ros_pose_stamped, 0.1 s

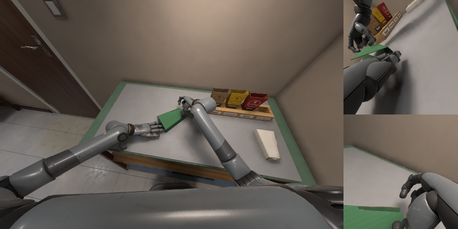R 582 -78 60, 6 46 -89, 100 1 8, 28, tips 18 16 108, 27 77 109, 6 44 75, -13 40 66. L 435 120 -21, 9 -18 -98, -35 92 -20, 28, tips 58 -103 74, 33 -143 96, 6 -153 101, -22 -144 97. Base. Camera 121 -3 631, 59 -2 -81, -4 -100 0
right_pose: {position: {x: 0.5821, y: -0.0783, z: 0.0597}, orientation: {x: -0.676, y: -0.698, z: -0.191, w: 0.140}}
right_gripper: {position: 0.0279}
right_thumb: {thumb_x: 0.0178, thumb_y: 0.0158, thumb_z: 0.1079}
right_index: {index_x: 0.0267, index_y: 0.0766, index_z: 0.1091}
right_middle: {middle_x: 0.0056, middle_y: 0.0438, middle_z: 0.0753}
right_ring: {ring_x: -0.0131, ring_y: 0.0401, ring_z: 0.0664}
left_pose: {position: {x: 0.4352, y: 0.1199, z: -0.0215}, orientation: {x: -0.181, y: 0.978, z: -0.096, w: 0.026}}
left_gripper: {position: 0.0281}
left_thumb: {thumb_x: 0.0576, thumb_y: -0.1032, thumb_z: 0.0738}
left_index: {index_x: 0.0333, index_y: -0.1427, index_z: 0.0959}
left_middle: {middle_x: 0.0056, middle_y: -0.1529, middle_z: 0.1012}
left_ring: {ring_x: -0.0218, ring_y: -0.1440, ring_z: 0.0971}
base: {forward: 0.0000, left: 0.0000, turn_left: 0.000}

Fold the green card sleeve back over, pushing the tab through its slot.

right_pose: {position: {x: 0.5848, y: -0.0728, z: 0.0549}, orientation: {x: -0.632, y: -0.753, z: -0.132, w: 0.126}}
right_gripper: {position: 0.0276}
right_thumb: {thumb_x: 0.0174, thumb_y: 0.0165, thumb_z: 0.1082}
right_index: {index_x: 0.0266, index_y: 0.0771, index_z: 0.1095}
right_middle: {middle_x: 0.0056, middle_y: 0.0445, middle_z: 0.0747}
right_ring: {ring_x: -0.0131, ring_y: 0.0402, ring_z: 0.0663}
left_pose: {position: {x: 0.4333, y: 0.1231, z: -0.0293}, orientation: {x: -0.181, y: 0.981, z: -0.073, w: 0.016}}
left_gripper: {position: 0.0136}
left_thumb: {thumb_x: 0.0577, thumb_y: -0.1032, thumb_z: 0.0738}
left_middle: {middle_x: 0.0056, middle_y: -0.1375, middle_z: 0.1153}
left_ring: {ring_x: -0.0218, ring_y: -0.1438, ring_z: 0.0973}
